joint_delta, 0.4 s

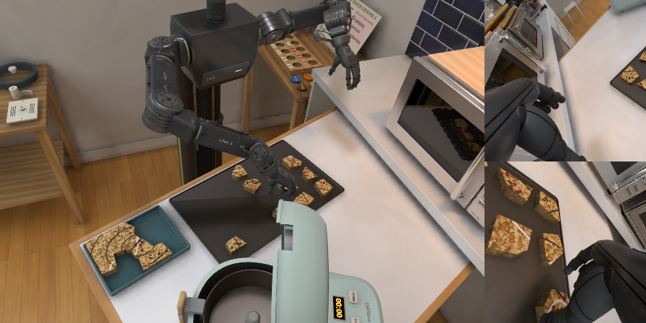R joints 93 29 -116 92 67 -31 18, 580 -49 65, 17 -12 -98, 55 84 0, 37, tips 13 5 105, 13 73 105, 5 36 62, -8 34 55, -17 33 50. L joints 152 86 -127 137 82 -80 51, 401 300 296, 0 -1 -100, -100 0 0, 81, tips 13 10 103, 18 -89 104, 3 -90 105, -11 -90 102, -24 -88 86. Torso joints 901. Base. Camera 1141 -608 991, -58 40 -71, 53 85 5

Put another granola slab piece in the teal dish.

R430294574269756493128499i500500500m500500500r500499499l500500500 L501500501500501500500500 B500500500
